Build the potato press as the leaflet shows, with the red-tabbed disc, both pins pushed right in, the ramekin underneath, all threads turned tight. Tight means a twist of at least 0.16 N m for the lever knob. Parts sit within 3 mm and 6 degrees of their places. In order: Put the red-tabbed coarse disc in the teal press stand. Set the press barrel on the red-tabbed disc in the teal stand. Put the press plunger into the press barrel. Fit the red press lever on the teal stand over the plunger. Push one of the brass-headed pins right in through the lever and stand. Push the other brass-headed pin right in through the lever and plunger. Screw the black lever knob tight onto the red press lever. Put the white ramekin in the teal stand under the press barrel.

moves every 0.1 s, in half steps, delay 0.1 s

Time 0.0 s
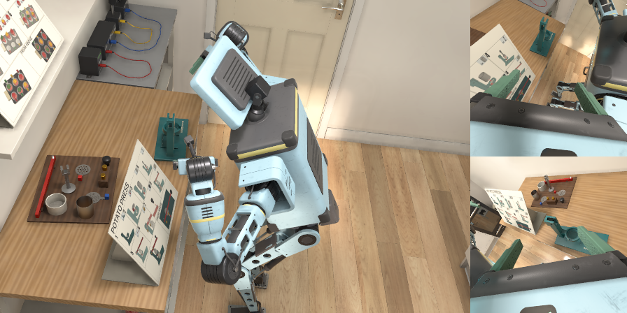C544 R496801658442562447448522582110e529821743 L499809552491563577598494517110e526836468

hold
R500494500 L500494500
R502482499e497486497 L502482499e501484502
R504466499501500502500e498472494 L504468499501500502500e504468501
R504452499e498462492 L504452499e499458502
R504454501e495462491 L502454501e492460507
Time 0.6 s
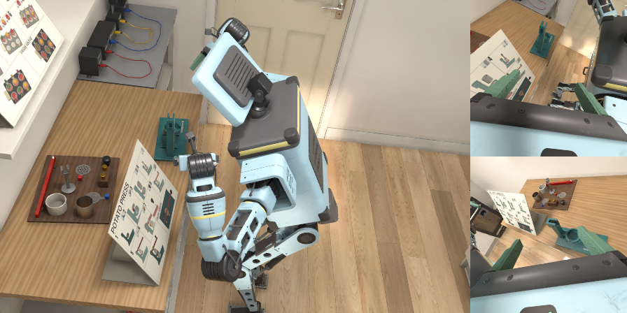C544 R496795658441561447447521582110e529817742 L499804552490563577598495517110e526832468

R502454499501500502500e503460495 L501454502501500502500e499458504
R500458500e510462497 L500460500e505460503
R502460499e512462498 L502460499e507460502
R504460499e515462500 L502458499e509458502
R502458499e516462497 L502458499e509456503
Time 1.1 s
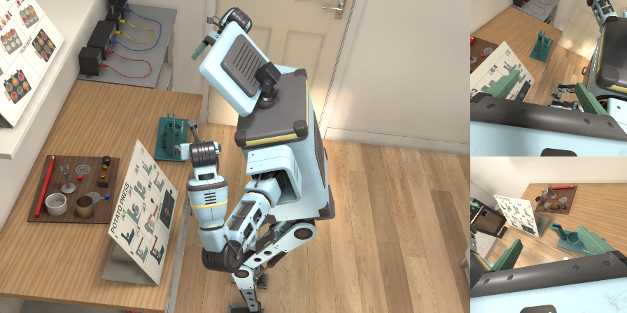C544 R497783658441561447447520582110e530806741 L500792552490563577599496517110e526821469

R502454499e518458497 L502456499e511454503
R500458500e522460498 L500458500e514454504
R498466501e527466498 L496464501e516458504
R494474502499500498500e531472499 L494474502e520462504
R490490501e523486499 L492490500499500496500e516478504
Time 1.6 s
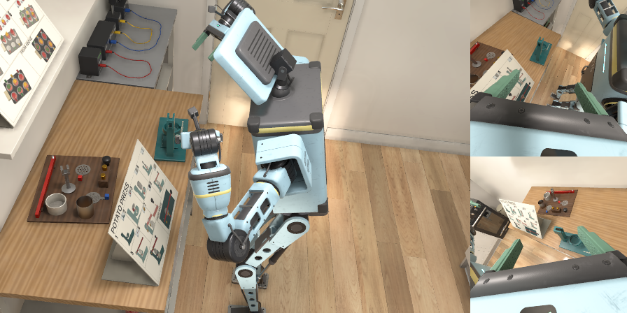C544 R497772658441561447447520582110e535795740 L500780552490562577599496516110e529809471

R492504500499500496500e508500500 L492502500
R494508500
L500500500
hold
hold
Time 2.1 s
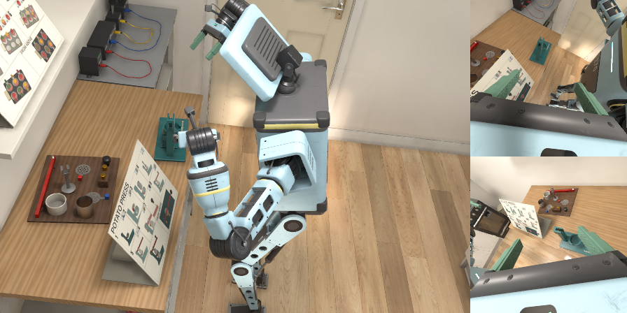C544 R495772658442562447448522582110e537794740 L498781552491563577598494516110e531807471

B500501501
B502504504
R500500500 B505508509
B508513514
B510517519
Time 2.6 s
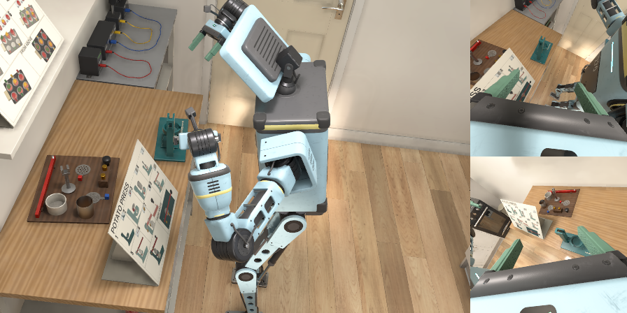C544 R493772655443562446446522581110e535794738 L498780549489563577598494518110e531807469

B512522524
B514526528
B516529531
B517532534
B518534537
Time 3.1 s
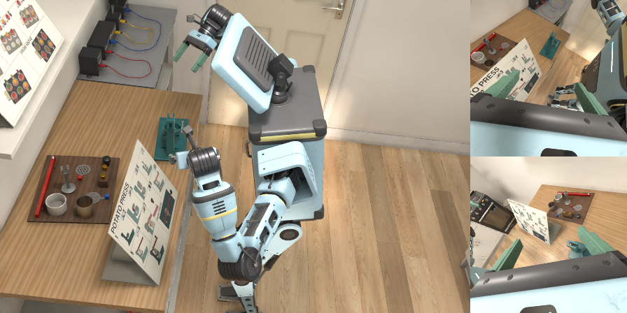C544 R481772633449562440438522576110e515794721 L496780528482563575596494528110e537807453

B520536539
B521538541
B521539542
B520539542
B520538541
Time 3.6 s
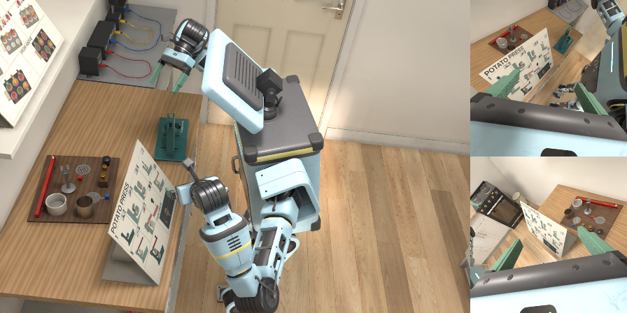C544 R465772598459562433428522565110e487794691 L497781496471563572590494542110e548807429

B520537540
B520536539
B518534537
B517532534
B515528531
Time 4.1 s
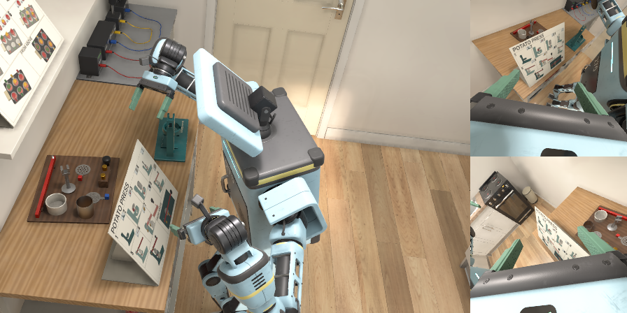C544 R457772562469562428419522554110e464794657 L503781466460563567583494555110e563807407

L502498502 B514525527
B512521523
B509517518
B507512513
B504507508
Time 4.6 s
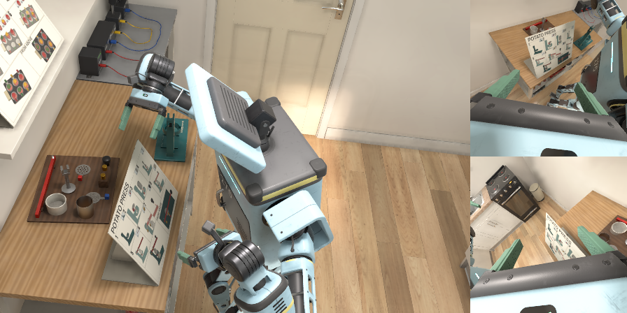C544 R454772540475562425414522547110e452794634 L508781448455563563578494562110e575807394

hold
hold
hold
hold
hold
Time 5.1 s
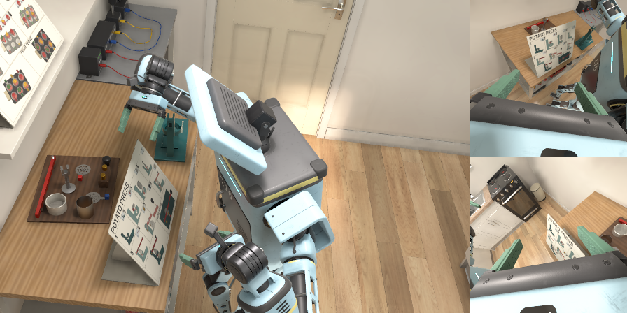C544 R454772539476562425414522546110e451794630 L509780447454563563578494563110e576807392

E498500
E482500
E452501
E418502
E392503
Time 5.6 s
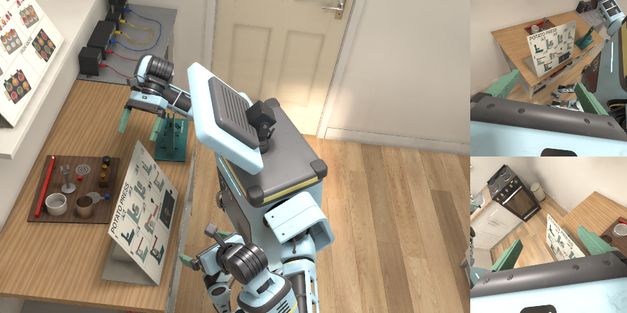C544 R454772539476562425414522546110e451794630 L509780447454563563578494563110e576807392

E382503
E391503
E417502
hold
hold
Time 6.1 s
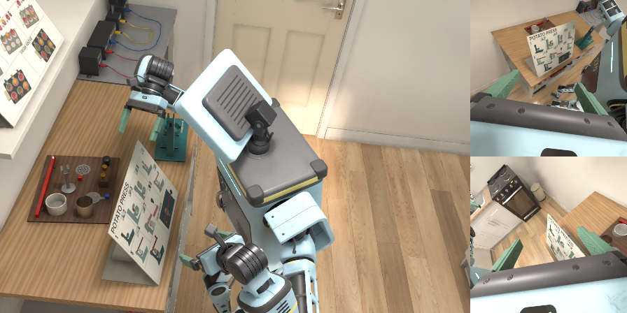C544 R454772539476562425414522546110e451794630 L509780447454563563578494563110e576807392

hold
hold
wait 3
R502498499502502499460
R502498499503504496460
R501500497503508494460
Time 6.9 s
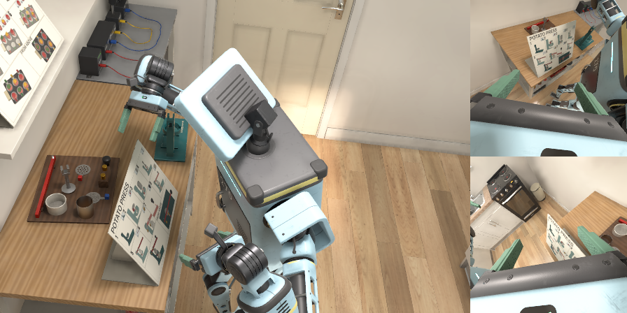C544 R454772538475562426414522547106e451794630 L509780447454563563578494563110e576807392

R499502498504514491460
R496504502508520489461
R493506504511524486500
R490512507513528482500
R487516509514532479500
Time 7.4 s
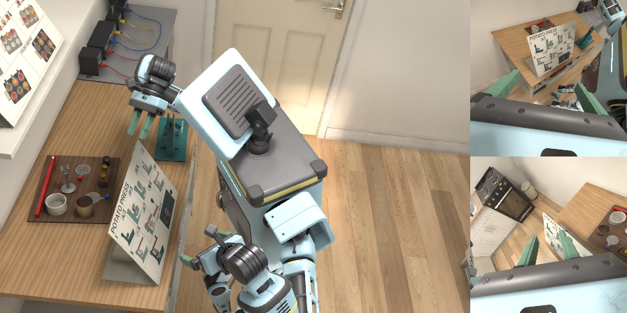C544 R453773538471569433424527560038e449789626 L509780447454563563578494563110e576807392

R486518512512532480500e504470500
R487520514513532482500e509468509
R487520518512530485500e511472512
R485520519512530485500e512472510
R482526523512532485500e515472515
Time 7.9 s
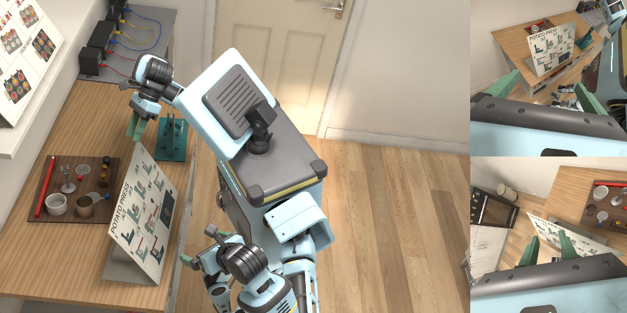C544 R450778542468581451450529581038e450782626 L509780447454563563578494563110e576807392

R483526524512532485500e513478516
R482530525513534486500e512480514
R479530529511534487500e511486512
R478534532511534487500e509492513
R476536533510534488500e511494517
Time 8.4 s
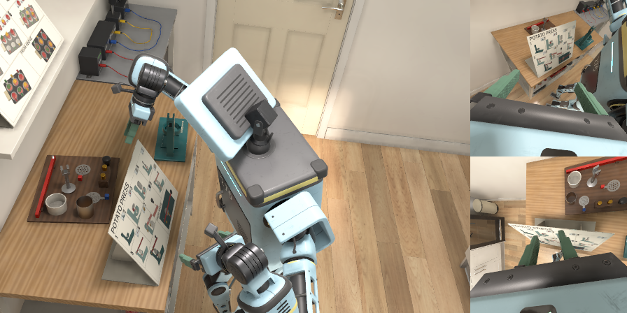C544 R445785548468590470481524595038e454776630 L509780447454563563578494563110e577807392

R476534533509534491500e510496515
R476534533509534491500e506502511
R475540533509534491500e506504512
R470544538509536491500e509502513
R468544539507536492500
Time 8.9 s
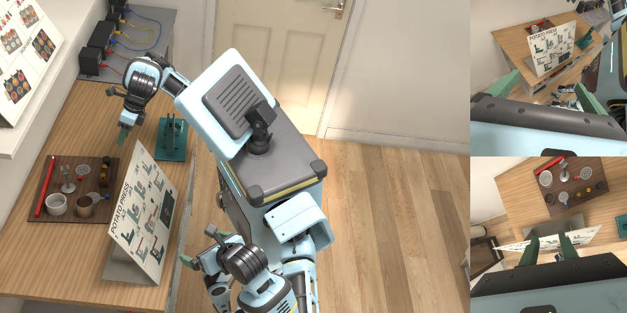C544 R438795557471595488514516598038e456776633 L509781447454563563578494563110e576807392

R467548540507538492500
R467550540506538495500
R464552539504536495500
R463552537503536494500
R462552535502536495500
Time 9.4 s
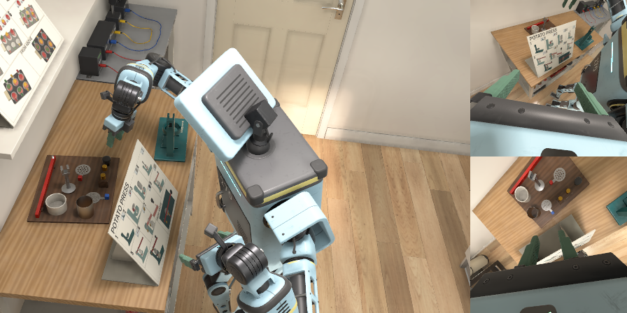C544 R429808568476597503548509587038e457781637 L509780447454563563578494563110e576807392

R460554536502536495500
R458558537500536496500
R455560535498538496500
R452562534498538496500
R449564533495538496500e503514505
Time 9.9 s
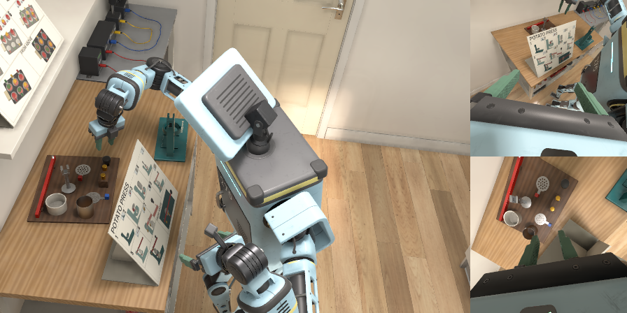C544 R418824578484598510575505566038e458788640 L509780447454563563578494563110e576807392

R449566531495538496500
R449564527494536497500
R449566524493534495500
R444566522491534496500
R440570520489534497500
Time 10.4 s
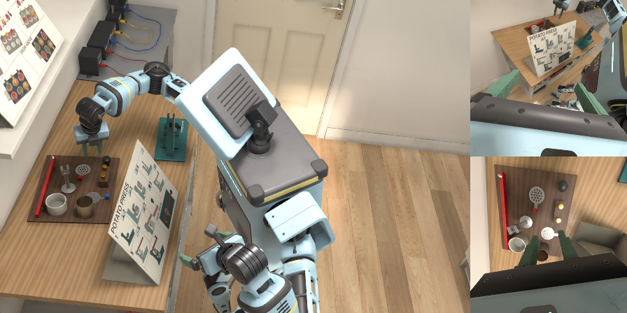C544 R404841586493599510593503536038e457793640 L509780447454563563578494563110e577807392

R444574518488532495500
R450574517488530495500
R463572515492524497500
R474568511495516498500
R486556507496508500500
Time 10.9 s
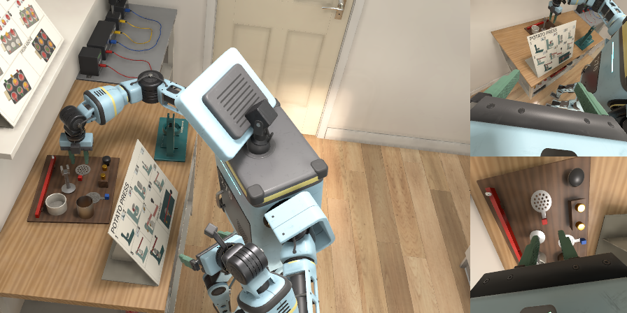C544 R391861591499600501600500508038e454800635 L509780447454563563578494563110e577807392

R495542503
R500528500
R500520500500500500500
hold
hold
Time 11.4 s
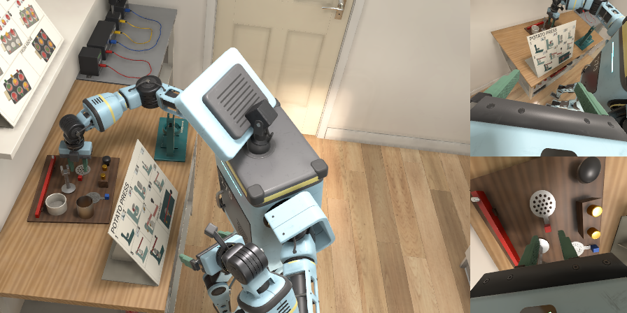C544 R389872592500600500600500504038e453804633 L509780447454563563578494563110e577807392

R500500500
hold
R500502500
R500510500500502500500
R500518500
R498532501
R498542501
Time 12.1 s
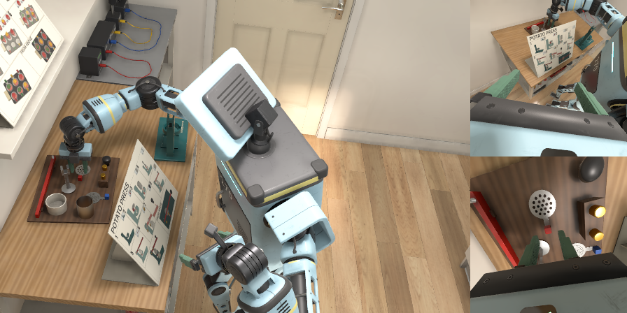C544 R389874592500600500600500503038e453805633 L509780447454563563578494563110e577807392

R500542500501502502500
R500536500
R499526498498500501500
R500516500
R500506500
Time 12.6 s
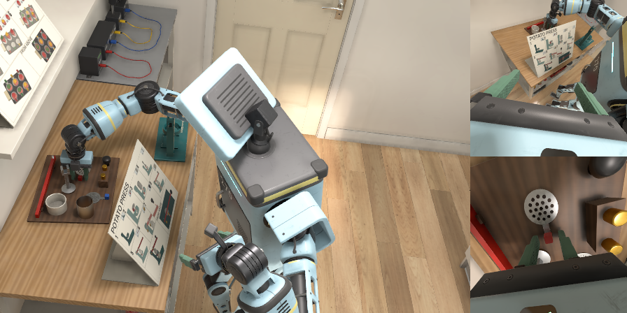C544 R389884592499600500600501503038e452809631 L509780447454563563578494563110e577807392

hold
hold
hold
R500500500500500500462
hold
hold
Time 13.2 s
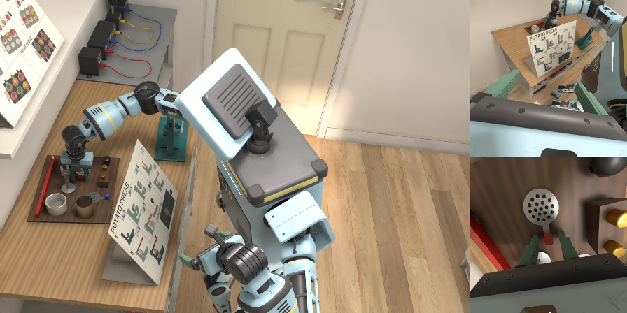C544 R388885592499600499600501503036e452809631 L509780447454563563578494563110e577807392

hold
hold
hold
R500496500
R500490500
R500480500
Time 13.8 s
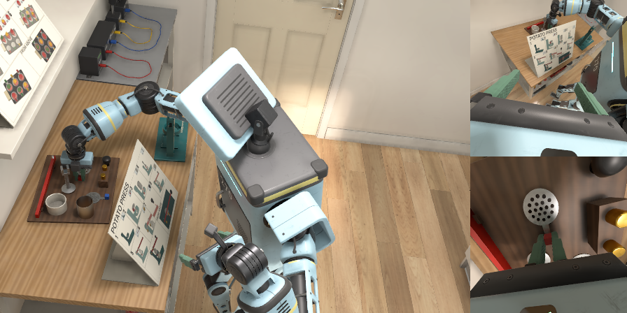C544 R389884592499600499600501503014e452809631 L509780447454563563578494563110e577807392

R500466500
R502450504501498502500
R506438512501494502500
R515432524500490504500
R524426537500484509500
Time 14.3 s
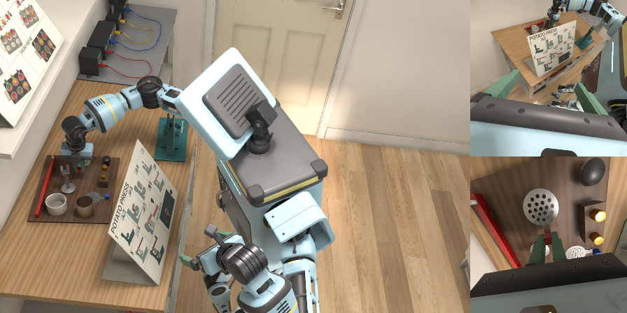C544 R389872594498600499600502506014e454805635 L509780447454563563578494563110e577807392

R530428550501478511500
R538432559501474511500
R546436566501470511500
R553440572503468510500
R561446574505466509500
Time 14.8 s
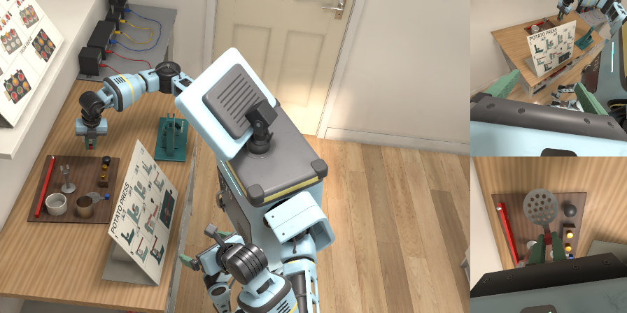C544 R400854609487599499595513529014e468799652 L509780447454563563578494563110e577807392

R566452576505466506500
R572460578505464506500
R575468576506462503500e597504549
R581478573507462501500e596510538
R584484571506462499500e600512532
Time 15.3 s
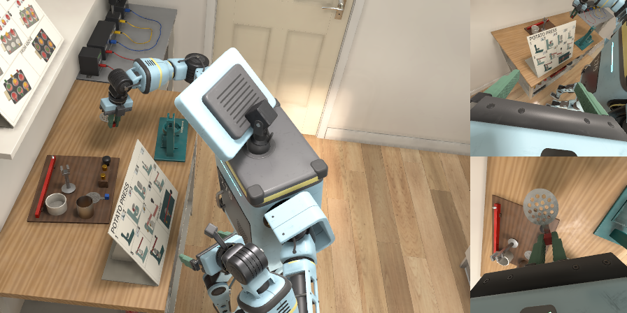C544 R419843629481598499579516559014e493797668 L509780447454563563578494563110e577807392

R587490568505462497500e603508525
R589496564505462497500e601508517
R591506559506462495500e602508510
R591508554506462495500e598508503
R591514550507462492500e593508497
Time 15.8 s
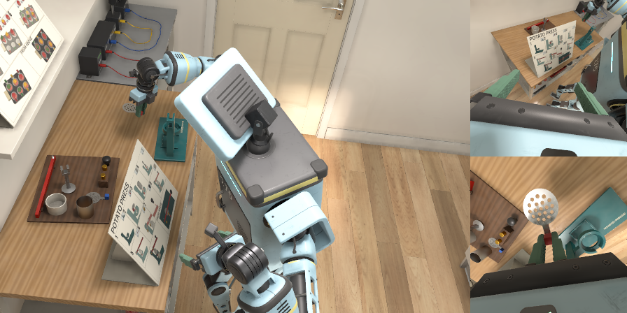C544 R443842647484599498554510584014e521800674 L509780447454563563578494563110e576807392

R590516543505462493500e593506492
R588522535504464491500e584504488
R583524529503466489500e576502485
R579526522503466489500e568502483
R578530516503466489500e566502479
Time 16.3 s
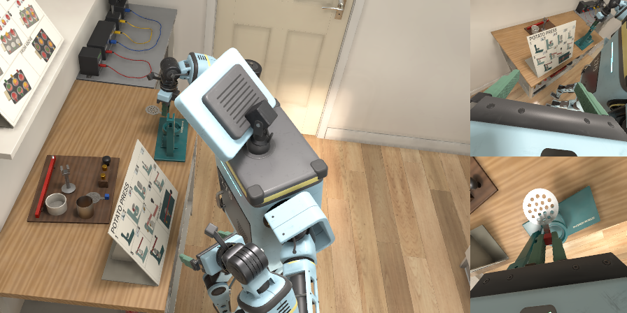C544 R466847657492600499524503597014e544801671 L509780447454563563578494563110e576807392

R573532507502468490500e561500479
R563536496503474492500e551500480
R547534491502482495500e539502484
R534532487500490496500e527504486
R519526488499494498500e514504493
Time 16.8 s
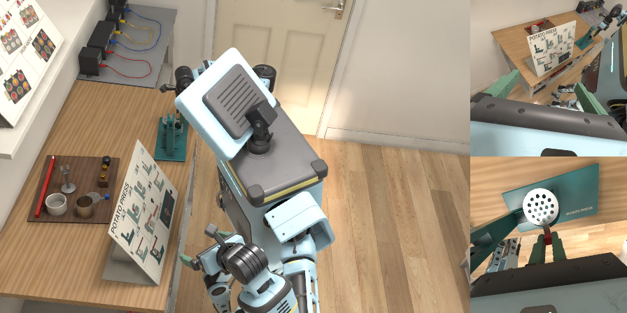C544 R483856657500600500500500600014e559802666 L509780447454563563578494563110e577807392

R508520494e507504496
R501512497e502504499
hold
hold
R500498500
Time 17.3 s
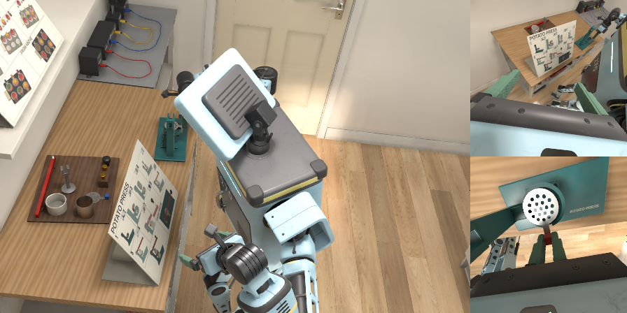C544 R485860656500600500498500600014e561803665 L509780447454563563578494563110e576807392

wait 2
R501502502
R502504504502502499500
R503510505
R502514504
R501518502
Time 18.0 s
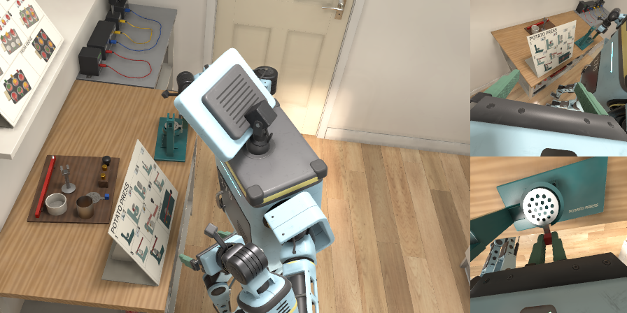C544 R485861656500600501499499600014e561803665 L509780447454563563578494563110e576807392

R498520501
R500518500
R500512500
R500506500
hold
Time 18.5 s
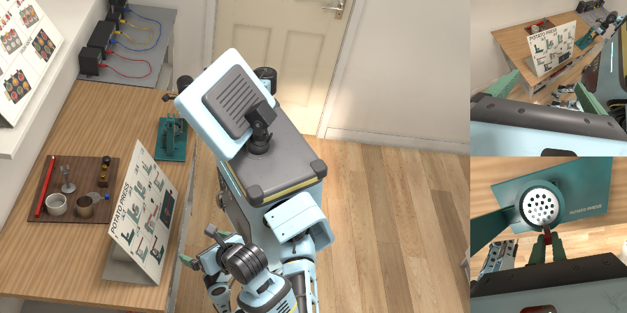C544 R485866657500600501499499600014e561803665 L509780447454563563578494563110e576807392

hold
R500502500502500499540
R500502500502500499540
R500502500499500498540
R500500500499500498540
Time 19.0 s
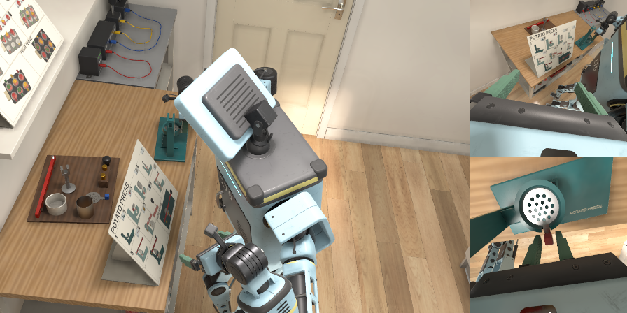C544 R485866657500600501499499600035e561803665 L509780447454563563578494563110e576807392

R500498500500500500540
hold
R500500500
hold
R500500500
R500494500e500506500
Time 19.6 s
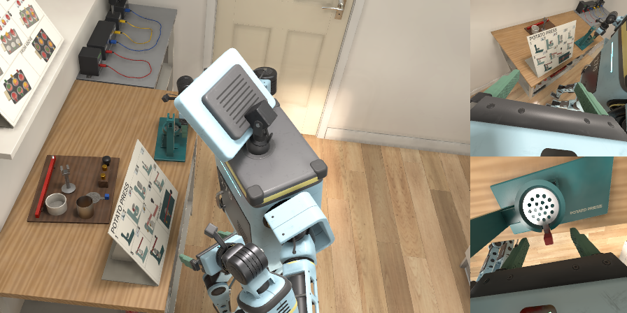C544 R485866657500600501499499600083e561803665 L509780447454563563578494563110e576807392

R500486500
R498476501
R495468503
R480458508
R465454516e465492516
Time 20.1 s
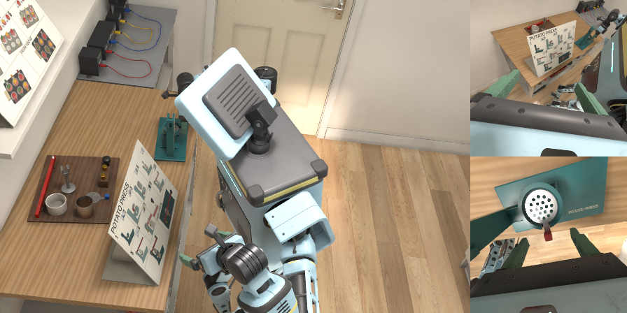C544 R484861657500600501499499600083e561803665 L509780447454563563578494563110e577807392

R444456522e442494523
R428462522499496498500e424492528
R417470514499492498500e408490527
R411478501499488498500e404492523
R405484482498482496500e392492518
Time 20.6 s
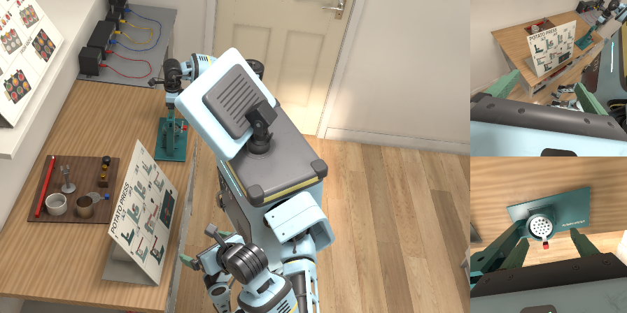C544 R469850661501600500496500600083e545800671 L509780447454563563578494563110e577807392

R403488465498476496500e388494511
R405490452495472496500e389496503
R412494447492468497500e396494495
R424498445490468498500e407496490
R437502445489468497500e421500487
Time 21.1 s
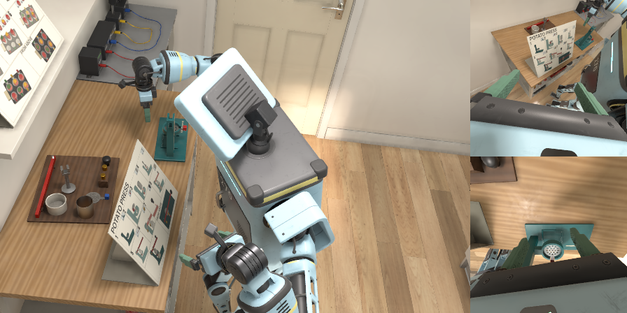C544 R443847652505600496474505596083e515798673 L509780447454563563578494563110e576807392

R445502443487468500500e434500485
R455510440485466501500
R468514438483466502500
R477514438479468504500
R486520438478472505500
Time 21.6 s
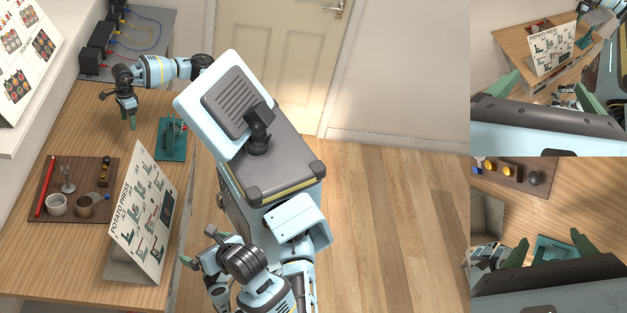C544 R430849636509599486446517582083e498798669 L509780447454563563578494563110e576807392

R491520439479474507500
R495520435476474510500
R497522429474474511500
R495524426473476514500
R494524424473478517500
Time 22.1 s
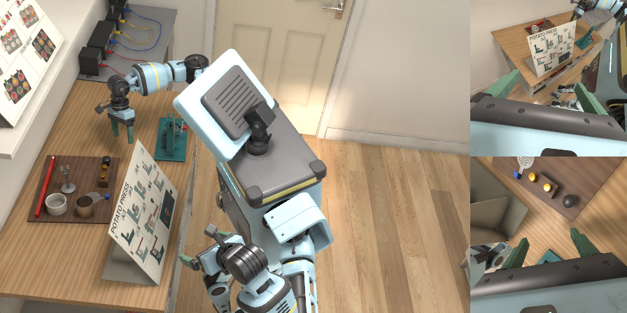C544 R427854618508594468425527561083e493798668 L509780447454563563578494563110e576807392

R490520424473482518500
R485520424475484517500
R480520418474484520500
R473520413474484525500
R466518407474486527500
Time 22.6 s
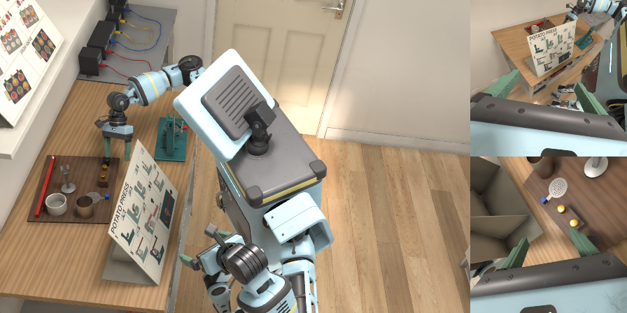C544 R423860597500585447412525539083e488799666 L509780447454563563578494563110e576807392

R458516407474488527500
R452512408477490525500e447504467
R451506410480492526500e444504461
R451496415482494525500e448504461
R457498425485494519500
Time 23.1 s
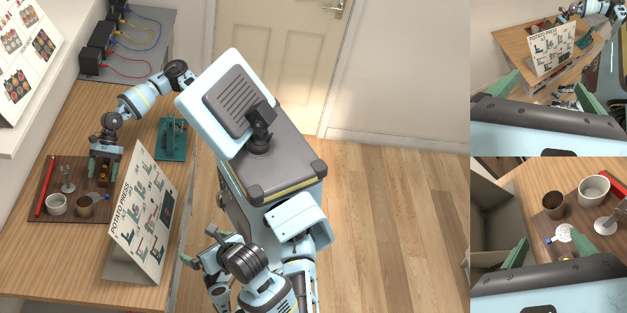C544 R412863572488570429404509525083e475801658 L509780447454563563578495563110e577806392

R462490436488496515500
R473498449492498511500
R484506465
R491510478
R496512488
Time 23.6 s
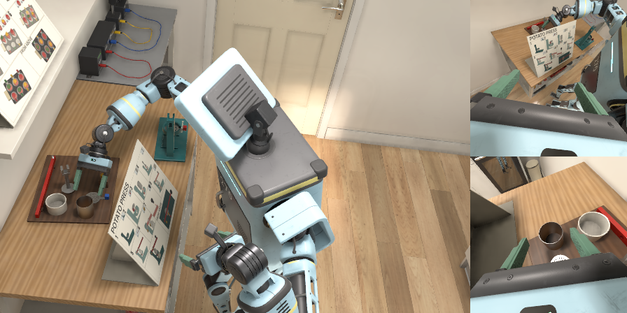C544 R404863557483562423402500521083e465803649 L509780447454563563578494563110e576807392

R498512492
R498508496
hold
hold
hold
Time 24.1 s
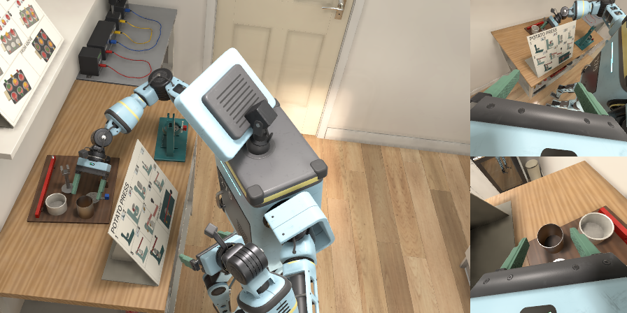C544 R403866554483562423402500521083e464804647 L509780447454563563578494563110e576807392

R499506498
R497516495
R496528488
R496536484501500502500
R495538482
R496534484
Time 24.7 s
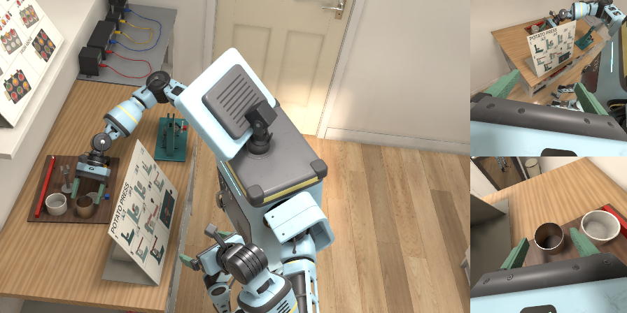C544 R402871552483562423402499521083e462806645 L509780447454563563578494563110e576807392

R497524490
R497512495
R499506498
hold
R500500500
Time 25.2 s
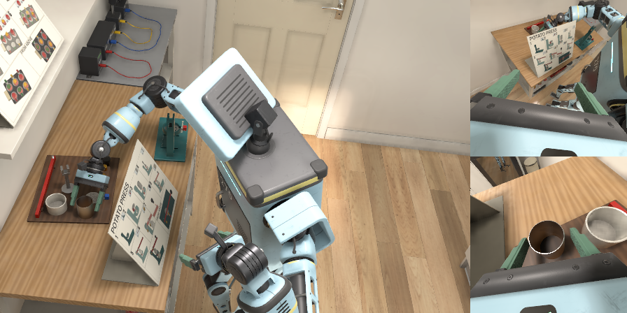C544 R402876550483562423402499521083e460809642 L509780447454563563578494563110e576807392

hold
R500500500500500500460
R500500500500500500460
R500500500500500500460
R500500500500500500460
R500500500500500500490
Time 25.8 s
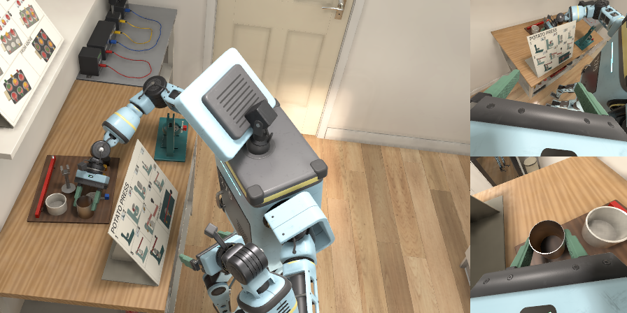C544 R402876550483562423402499521058e460809642 L509780447454563563578494563110e576807392

R500500500500500500490
R500498500500500500490
R500494500
R500486500
R500472500
R502460504
R501450511
